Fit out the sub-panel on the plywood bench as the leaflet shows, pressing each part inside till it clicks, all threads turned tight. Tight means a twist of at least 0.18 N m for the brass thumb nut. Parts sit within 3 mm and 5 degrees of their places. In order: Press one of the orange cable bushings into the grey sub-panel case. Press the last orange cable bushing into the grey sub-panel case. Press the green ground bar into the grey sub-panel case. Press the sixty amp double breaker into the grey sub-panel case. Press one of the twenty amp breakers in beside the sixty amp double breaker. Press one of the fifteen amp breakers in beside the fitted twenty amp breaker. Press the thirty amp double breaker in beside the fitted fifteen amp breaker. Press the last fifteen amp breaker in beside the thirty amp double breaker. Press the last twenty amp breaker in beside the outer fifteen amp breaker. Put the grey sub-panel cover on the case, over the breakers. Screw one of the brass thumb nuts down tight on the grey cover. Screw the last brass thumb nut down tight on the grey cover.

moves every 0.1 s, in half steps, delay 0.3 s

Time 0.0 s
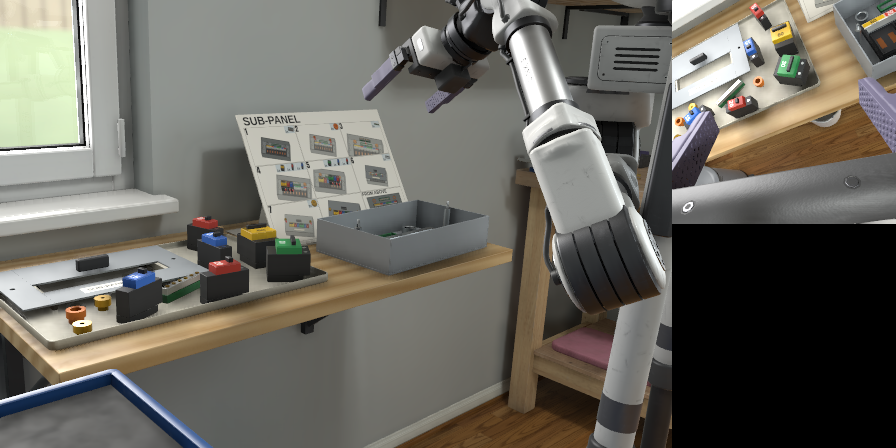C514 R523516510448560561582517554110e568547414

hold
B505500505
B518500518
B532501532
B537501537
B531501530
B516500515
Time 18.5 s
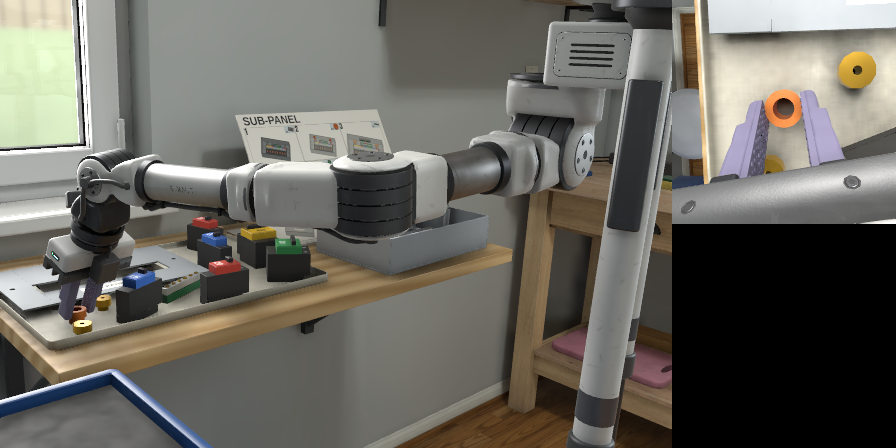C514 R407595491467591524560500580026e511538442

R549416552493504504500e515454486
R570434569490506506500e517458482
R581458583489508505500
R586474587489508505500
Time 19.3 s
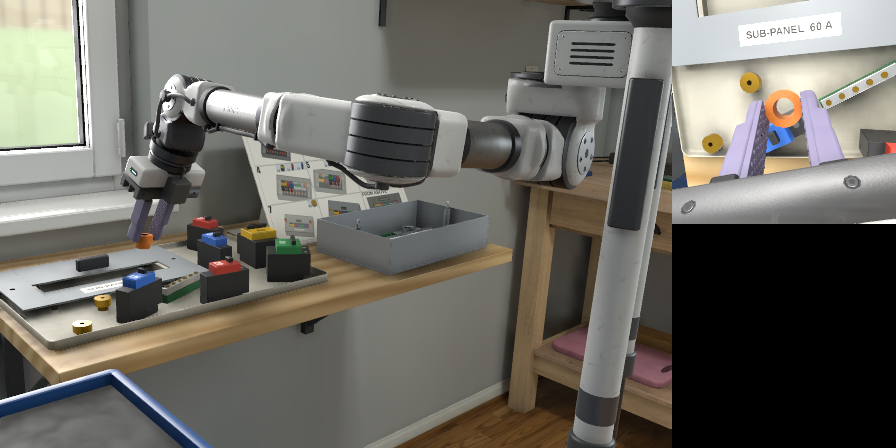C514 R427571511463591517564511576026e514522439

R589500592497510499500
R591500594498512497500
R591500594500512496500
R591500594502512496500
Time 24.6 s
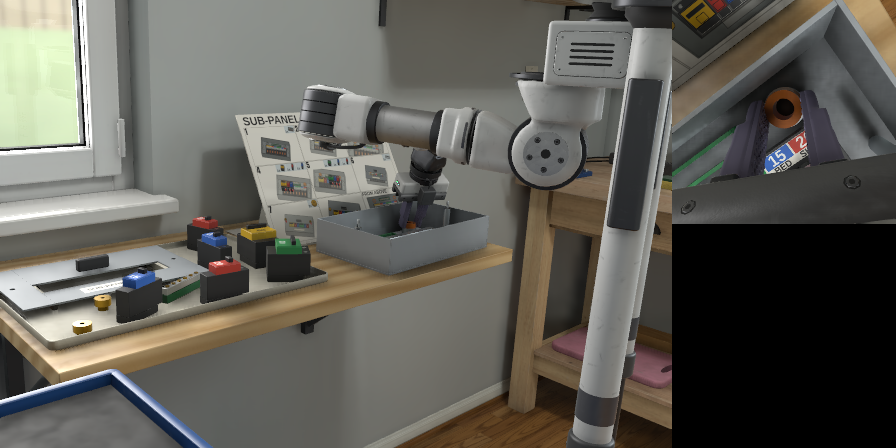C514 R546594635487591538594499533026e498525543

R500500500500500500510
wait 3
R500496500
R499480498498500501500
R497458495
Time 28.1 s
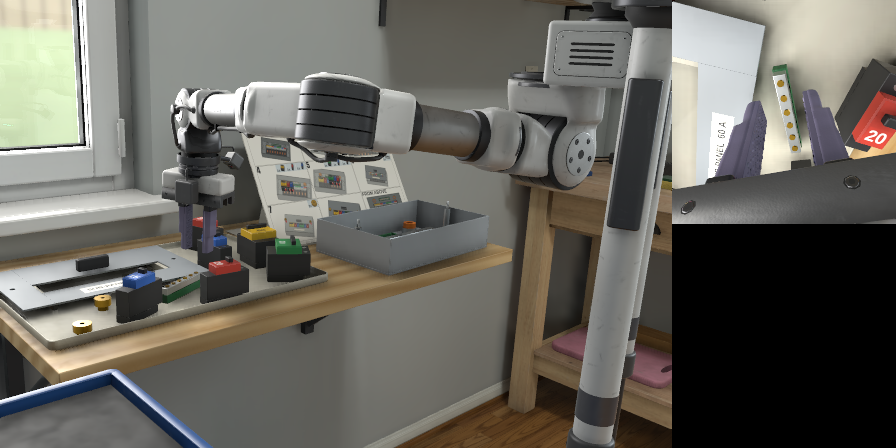C514 R443582531497600502593503463030e500517458

R500500500500500500500
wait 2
R498506497
R496516490
R494530483
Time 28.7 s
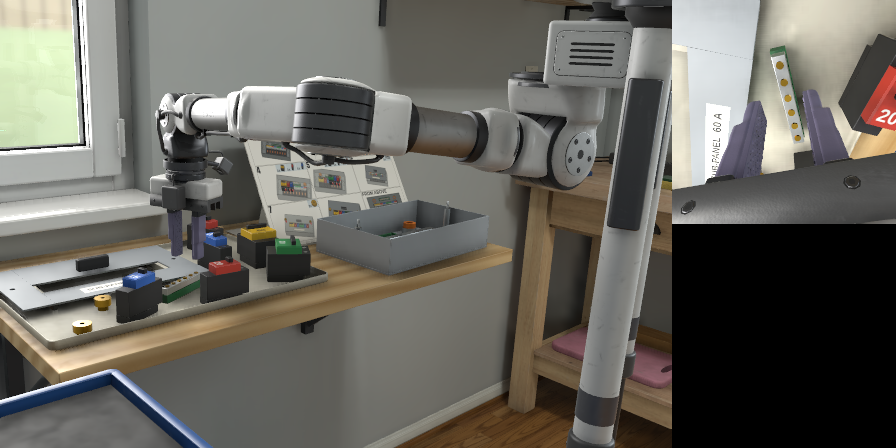C514 R441584529500600500592500461030e499519460

R493540478
R495540484
R497532492500500500470
R499520498
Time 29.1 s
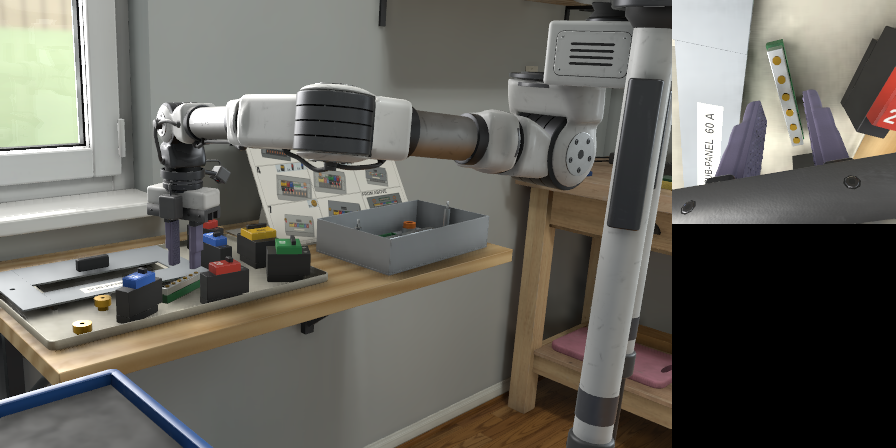C514 R440588526500600500592500461030e499520459

R500510500
hold
hold
hold
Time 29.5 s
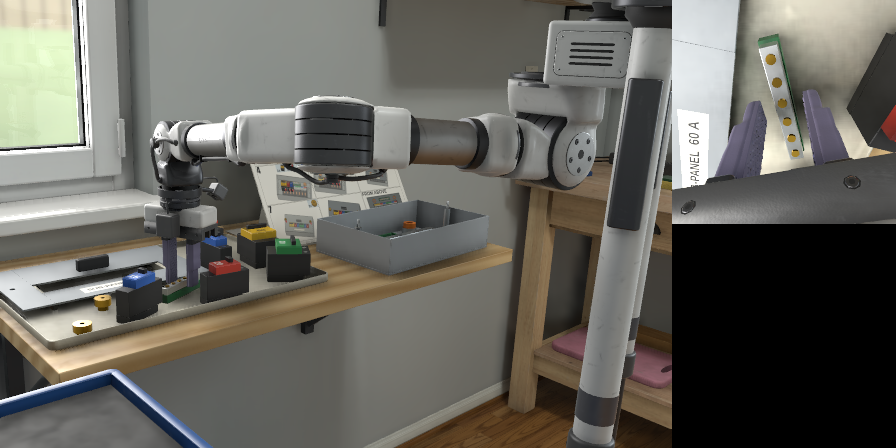C514 R439594524500600500592500461030e499524458

hold
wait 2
R501482502
R502462503501502502500
R513434513503502505500
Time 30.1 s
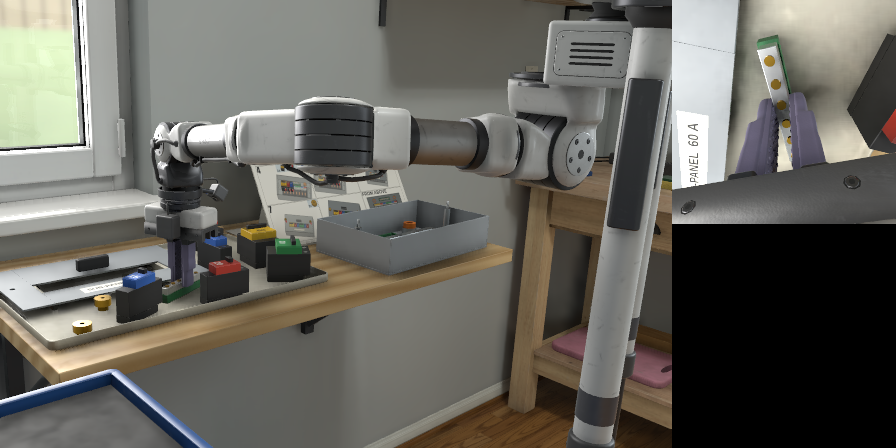C514 R439595524500600500592500461011e499524458

R525414529505504511500
R547422555508506521500
R564444578513508527500
R574470590515510531500
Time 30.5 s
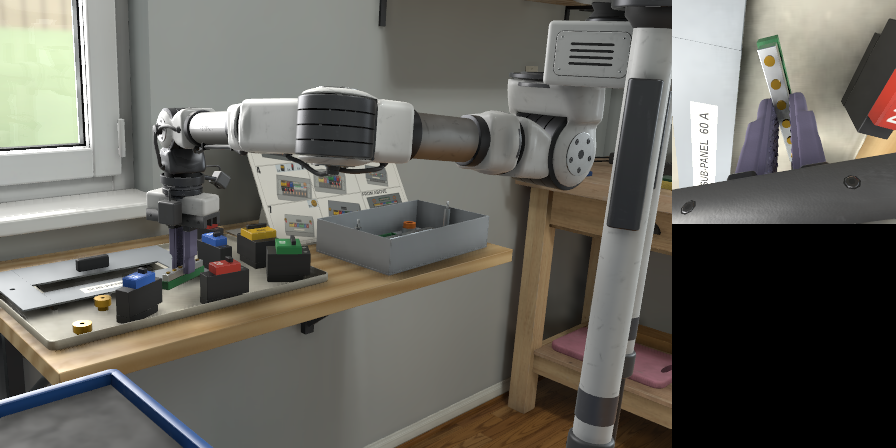C514 R440587526498600501592502460011e501520457

R580488596514512529500
R584498596512512523500
R587498596510512515500e479498537
R587498596508514509500
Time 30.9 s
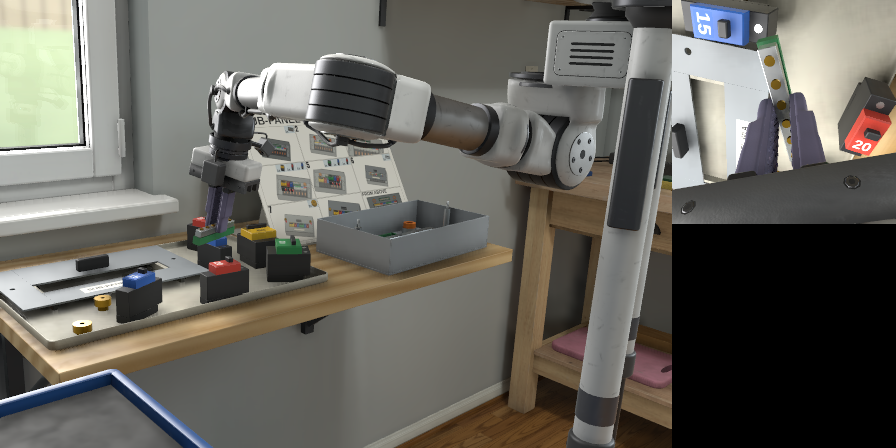C514 R453574541479597509587523456011e504512454

R589500595507514503500
R589500595506512498500
R589500595505512497500
R591500594503514493500
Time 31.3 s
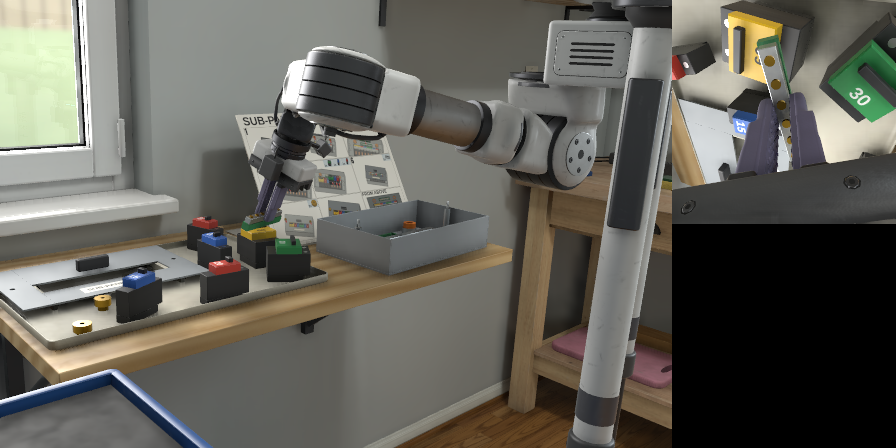C514 R472573562467593519578538450011e500510461

R592500593498514489500
R591502591492512488500
R593502590489512486500
R593502588479512482500
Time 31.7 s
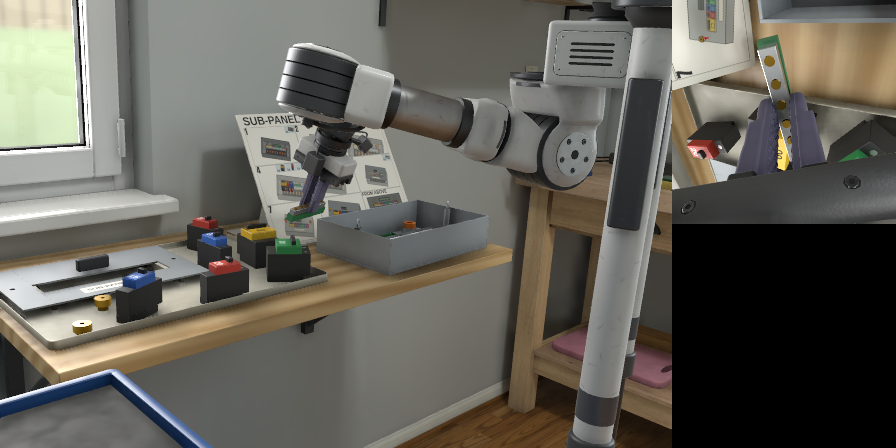C514 R491573583472593525574538444011e493509480

R592504586473510479500
R585512578472510478500
R575520566477510479500
R547526541487506487500
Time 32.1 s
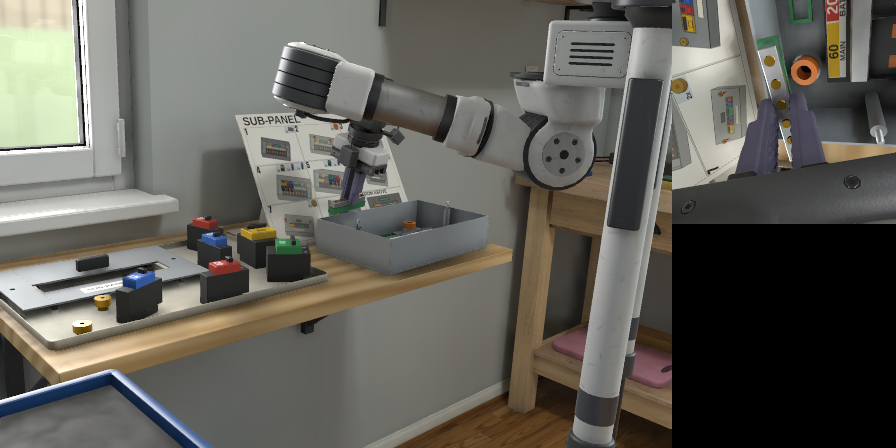C514 R512574603484597518572523435011e491509508

R521528518494502494500
R505518504
R501506502
R500500500500500500500
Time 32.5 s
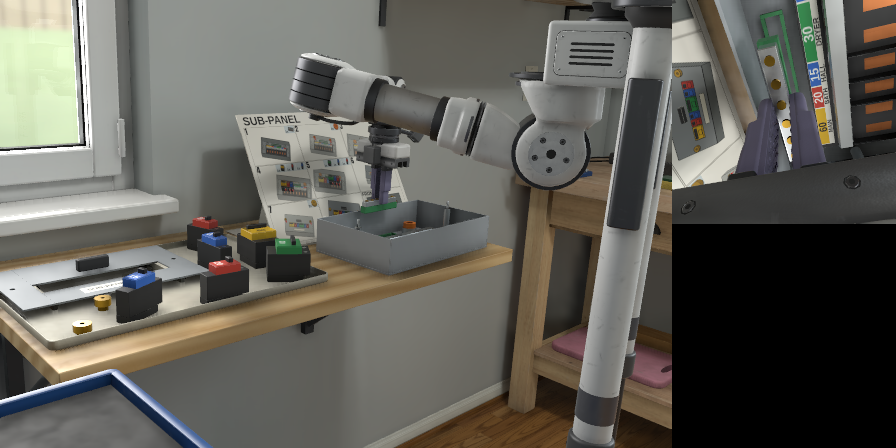C514 R528578617499600501569502428011e495513532

hold
R499502498
R497516499
R498530501
R498544501
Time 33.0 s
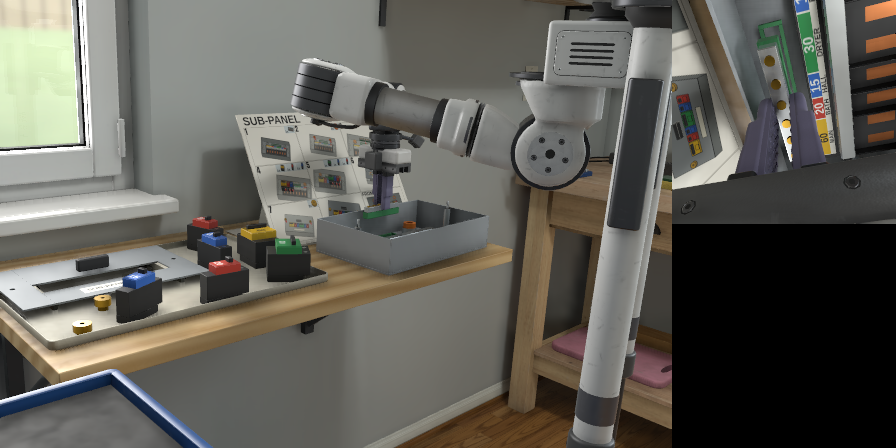C514 R528580618500600500569500428011e495515534

R500548500
R500542500
R500530500
R500526500
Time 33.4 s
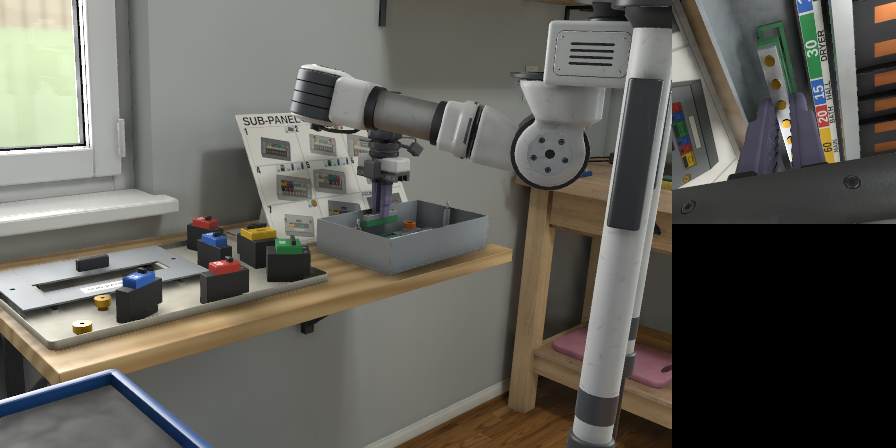C514 R528585618500600500569500428011e495518534

R500526500
R500526500
R499534498
R499536498
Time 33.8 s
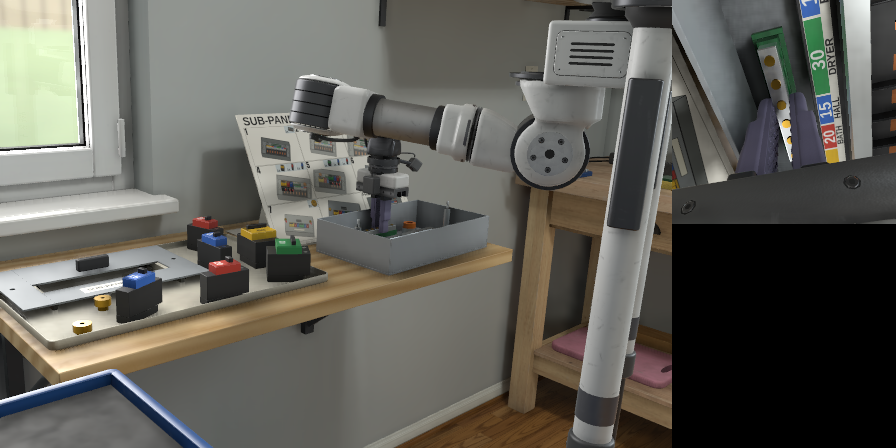C514 R528594618500600500569500428011e495521535

R499532498
R499516498
R499500498
R500496500
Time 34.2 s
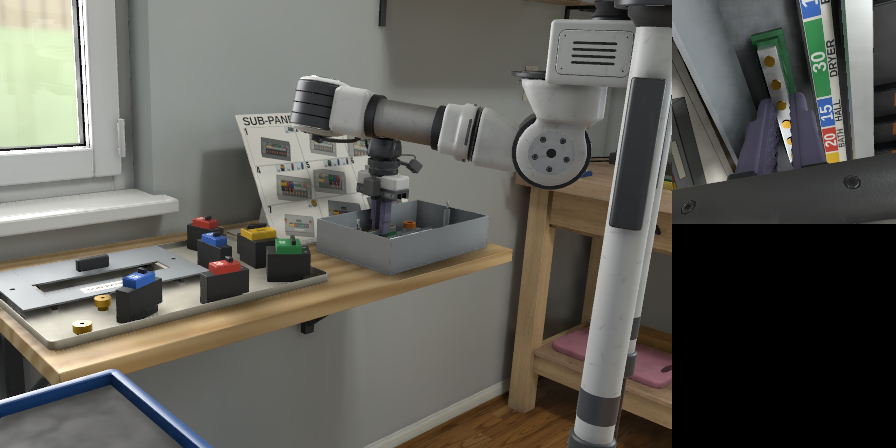C514 R528594618499600501569501428011e495522535

hold
hold
R500498500500500500500
hold
hold
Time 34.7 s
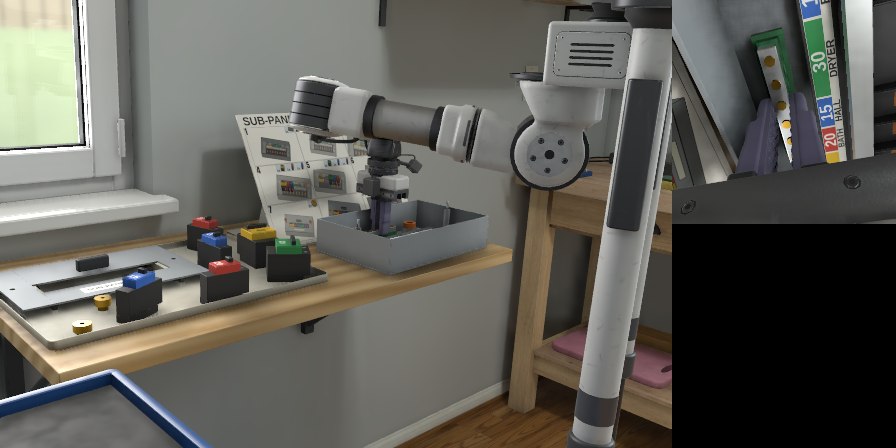C514 R528594618500600501569501428011e495521534

hold
R500500500
hold
hold
hold
R500500500500500500510
R500500500500500500506
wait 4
R500496500
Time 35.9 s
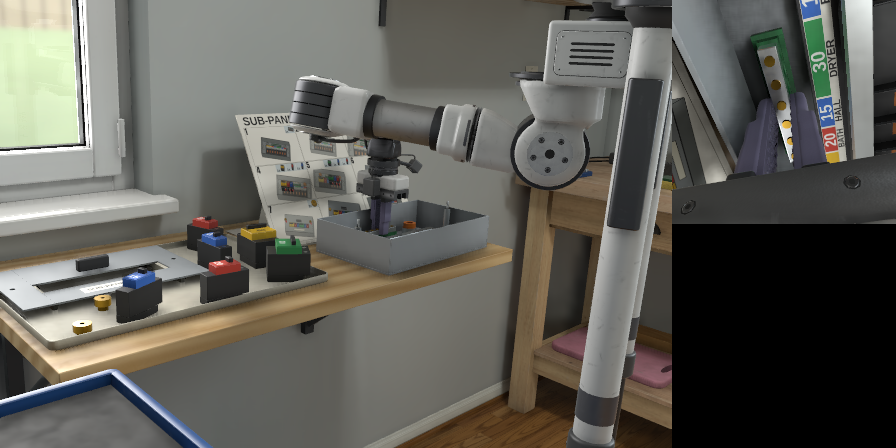C514 R528594618500600501569501428017e495521534

R500482500
R499460498
R492430495501500502500
R482412490506502506500
R457422477519504514500
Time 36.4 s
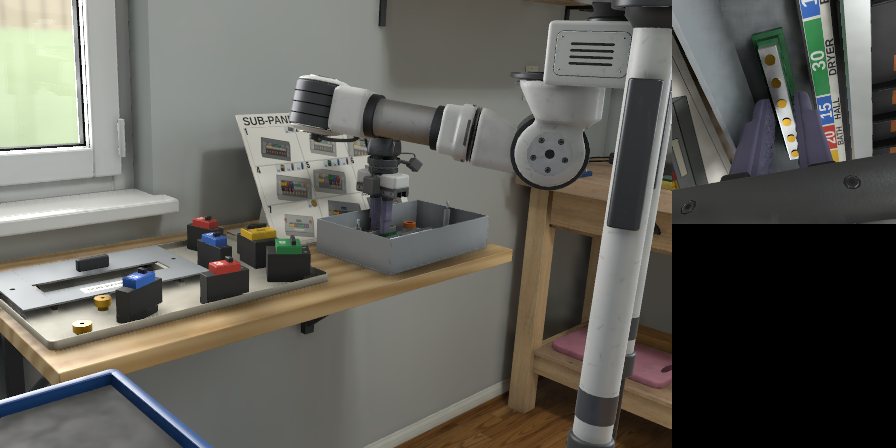C514 R528593618500600501569501428017e495521534

R433444462530504521500
R409470446535506525500
R398488437532508527540
R395498432519506523540
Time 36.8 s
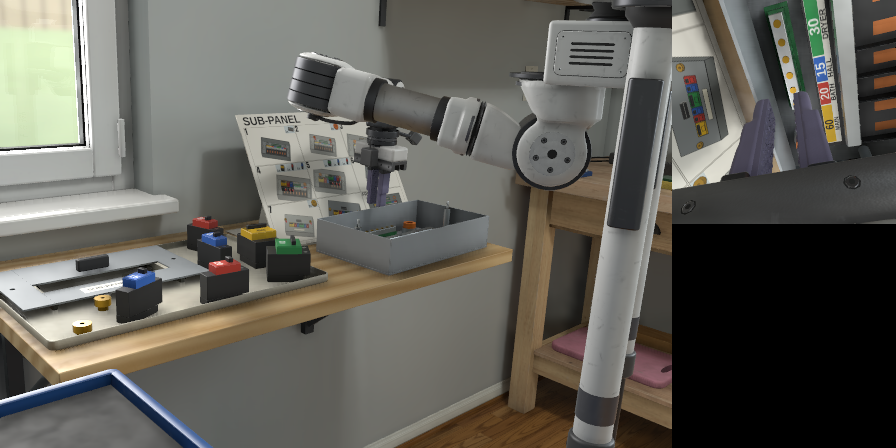C514 R523576615494600507568509427017e494511527

R397500431506506517540
R399502427495506510540
R400504424488506503540
R403508422477506491530
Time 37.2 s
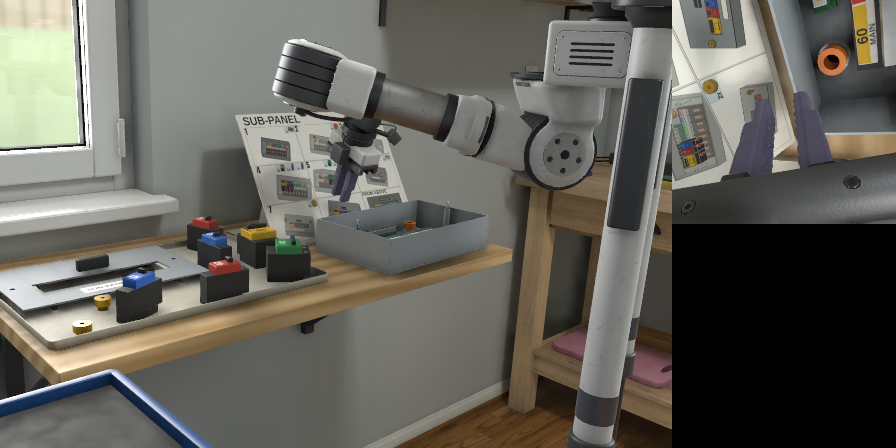C514 R502572602477593529560537429017e491508498

R408512423470504479500e503510475
R423512431467504471500e496518500
R440512443471506469500e491518520
R459508462478504476500
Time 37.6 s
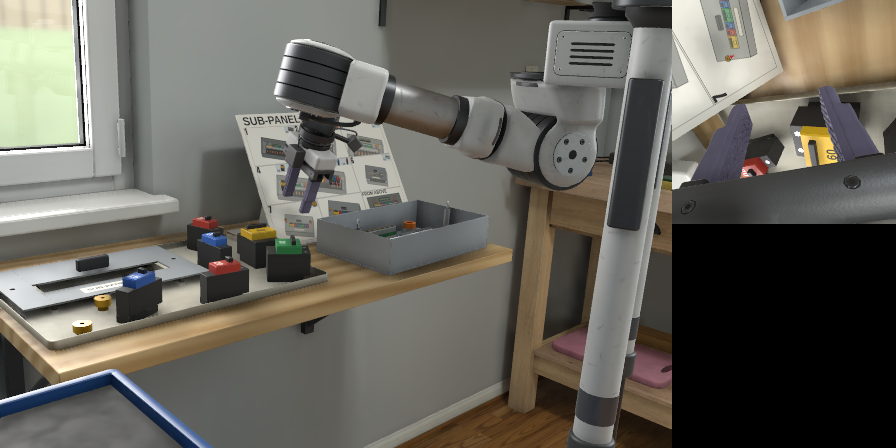C514 R480573585476595522556532423057e493508482

R476504477486502485500
R491502489
hold
R500500500
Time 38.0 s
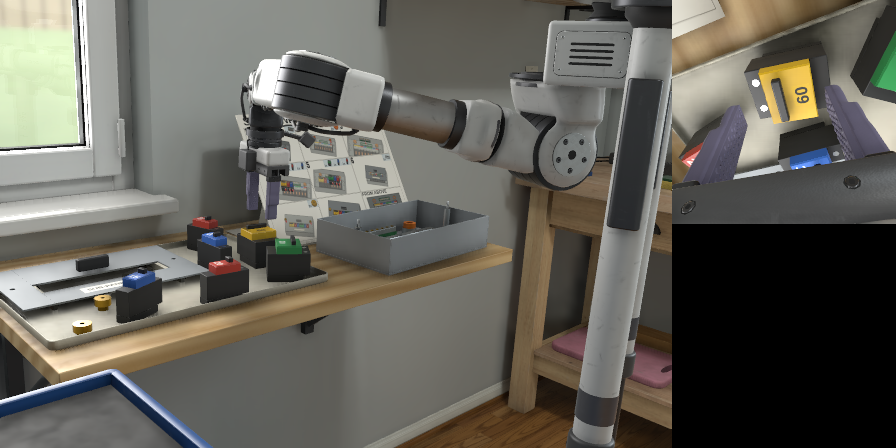C514 R467575574496600504557506418062e492512484

hold
R501502502
R502508503
R505516504500498500500
R505526504
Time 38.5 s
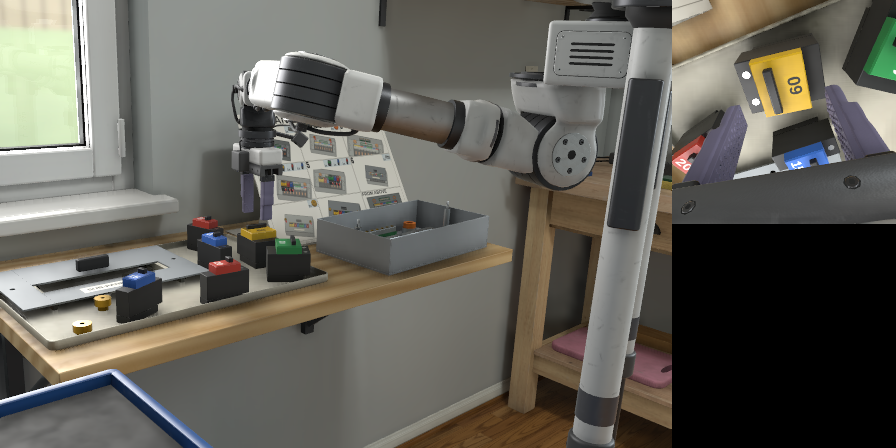C514 R465576572500600500556500417062e492512485

R504534502
R501534502
R500526500500500500460
R500516500500500500460
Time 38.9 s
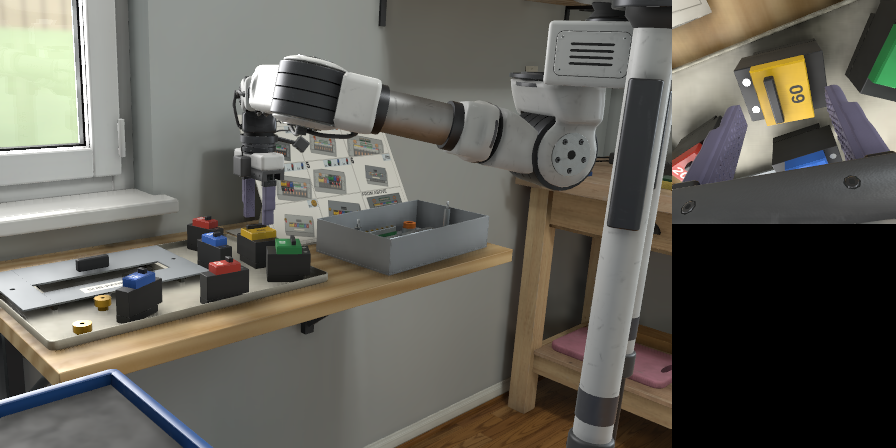C514 R466579572500600500557500418062e491514486

R500508500500500500460
R500502500500500500460
R500500500500500500460
R500500500500500500490
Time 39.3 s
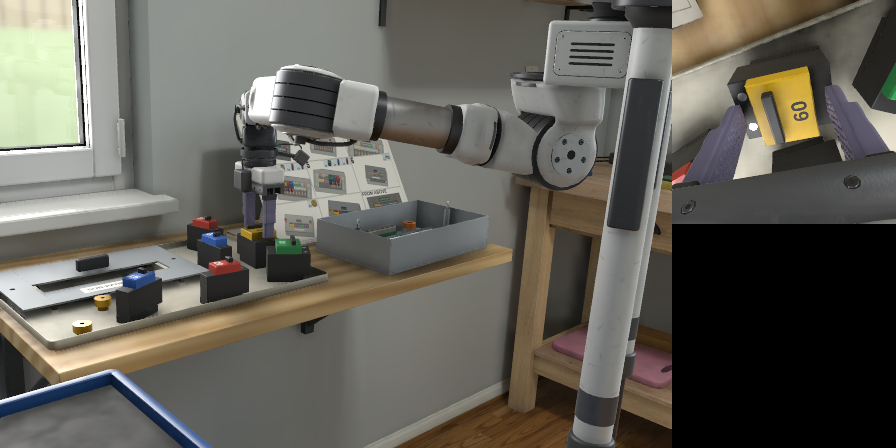C514 R466584572500600500557500418062e491516486

R500500500500500500490
R500500500500500500490
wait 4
R500484500
R500464500
R501432502
R504406502501500502500
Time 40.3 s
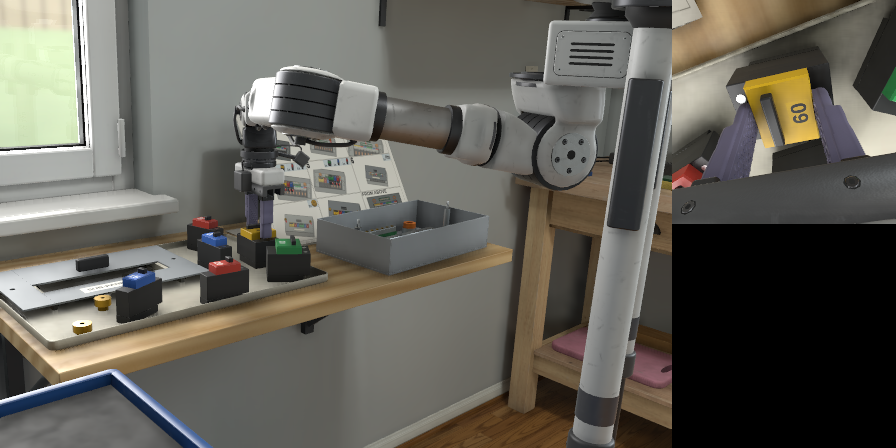C514 R466585572500600500557500418043e491517486

R515392505505498508500
R530398510512498516500
R554428518521496525500
R575462526527494531500e516486454
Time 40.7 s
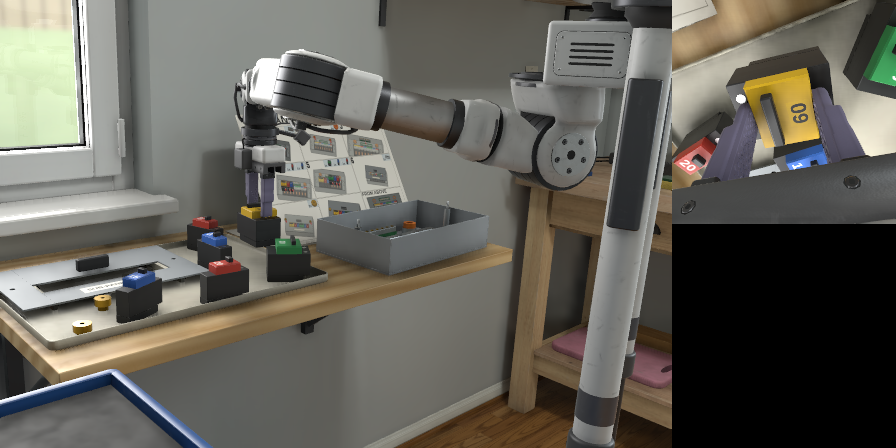C514 R466572573500600500557500418043e492510486

R595484530528494525500e506512468
R607492531524492516500e501506490
R618498529514492503500e498490515
R623500529504494491500e495480541
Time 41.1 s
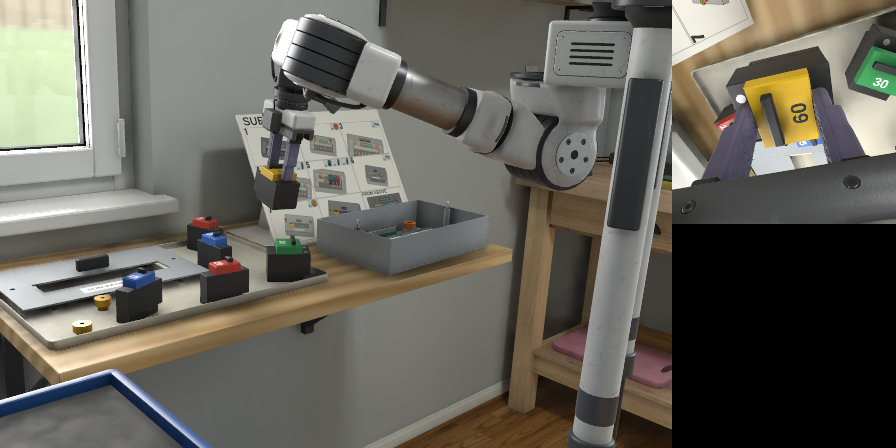C514 R478556576482597514558522421043e496501478

R622502524492492479500e486494568
R620504521480492472500e478516592
R604522515472492471500e480524598
R582542510469494474500
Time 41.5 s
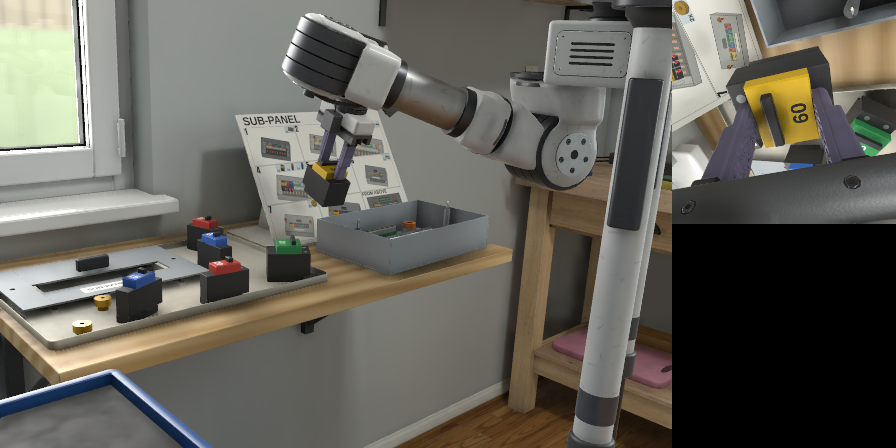C514 R499555582475594524560534427043e496500481

R554568506477496482500
R530584502488498489500
R512570500
R502544499
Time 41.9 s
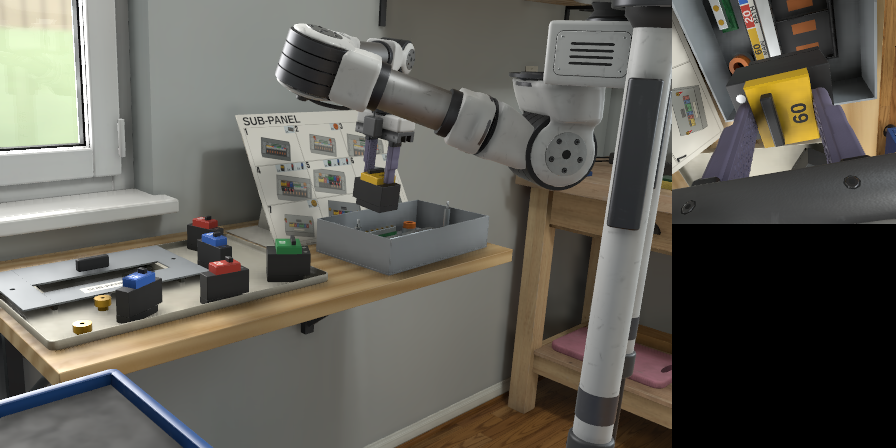C514 R525560586495600505569507428043e492504500

R500518500
hold
R500498500
hold
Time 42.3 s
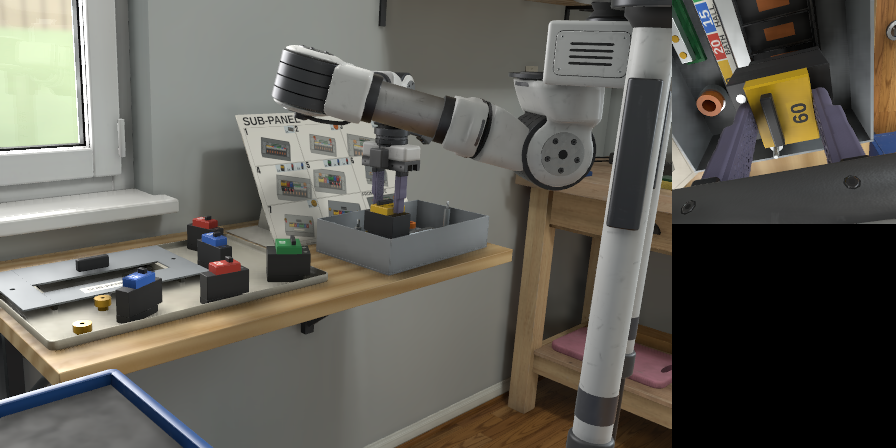C514 R529574587500600499570500428043e490510505

R500500500
R498506501
R497514499497502499500
R497520499
R500522500500500500500
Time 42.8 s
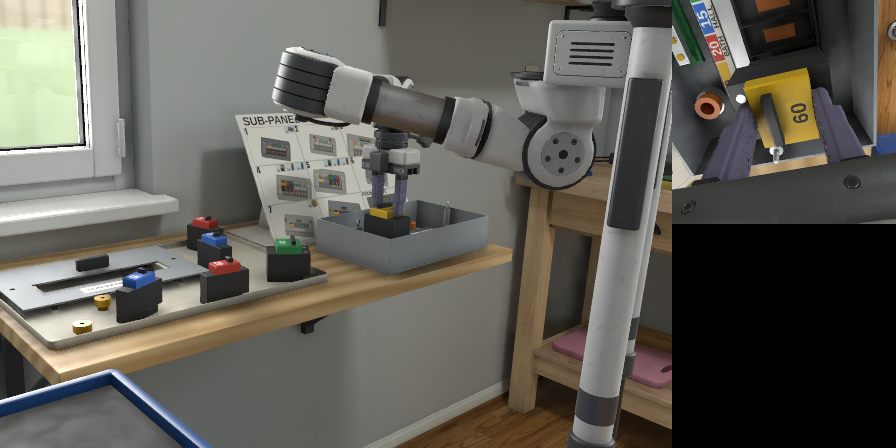C514 R529576587500600500570500428043e490511505

R500522500
R500522500
R500524500
R500534500
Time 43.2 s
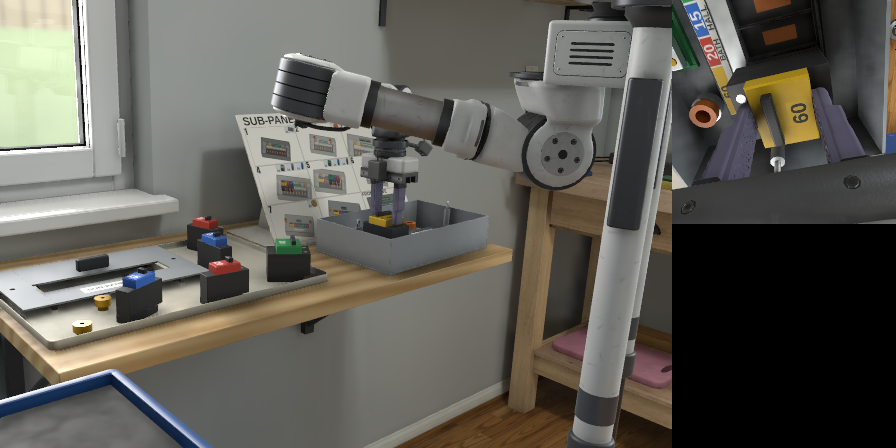C514 R528581587500600499569499428043e490513506

R500534500
R500530500
R500514500
R500496500
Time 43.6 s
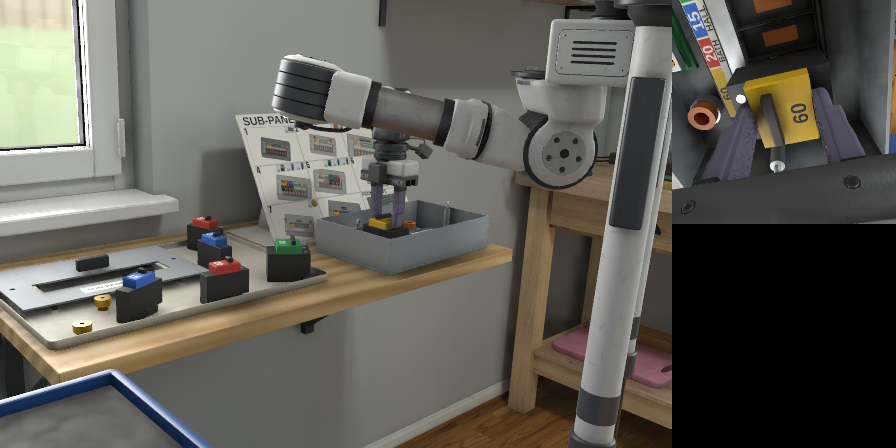C514 R528582587500600500569500428043e490513506

R500492500
hold
hold
R502498499500500500500
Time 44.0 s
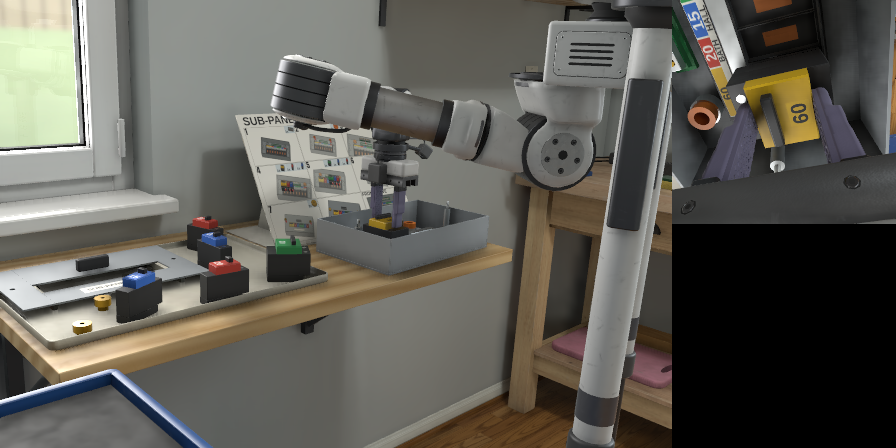C514 R528582587500600500569500428043e490513506

hold
hold
hold
R500498500
hold
hold
hold
R500500500500500500510
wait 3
R500496500
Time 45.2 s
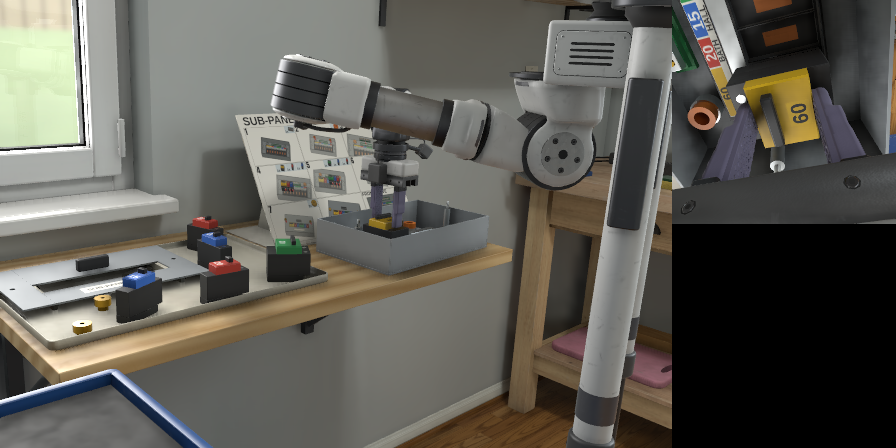C514 R528582587500600500569500428043e490513506

R499482498
R491464494501496502500
R474454478507486507500
R454452461517474515500
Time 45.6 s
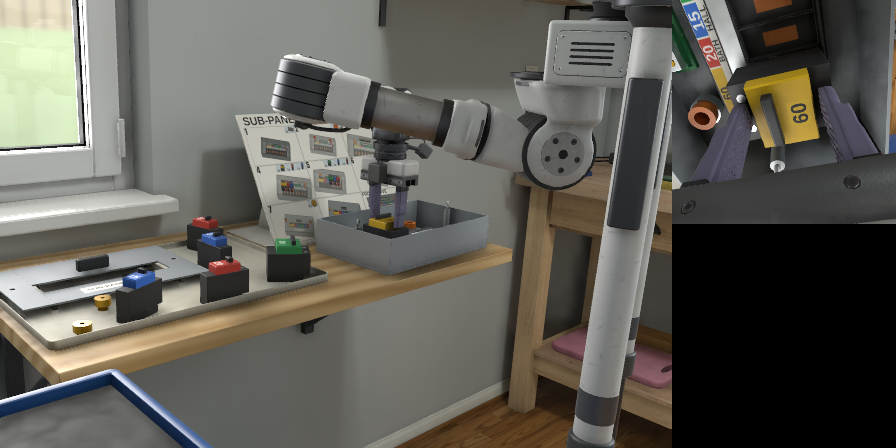C514 R528582587500600500569500428053e490513506

R430466442526462522500
R414482429531454523509
R407492421528450518500
R408498419522450512500
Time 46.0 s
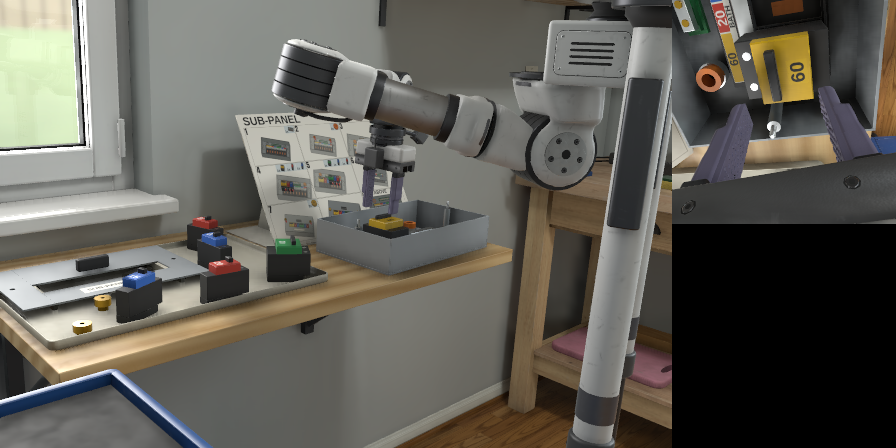C514 R523572582493600506576509436053e491507496

R409500416517450508500e546522386
R410500415512450504500
R410500415509448499500
R411502412507448496500
